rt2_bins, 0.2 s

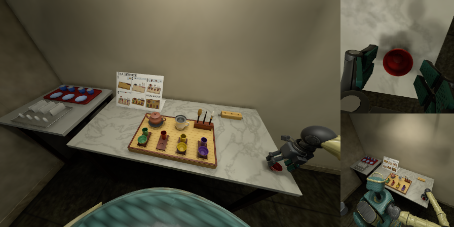R 587 -396 62, 0 0 -100, 9 -100 0, 74. Base. Camera 127 31 653, 69 28 -67, 38 -93 0

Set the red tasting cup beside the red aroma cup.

0 128 128 113 128 128 128 86 128 128 128
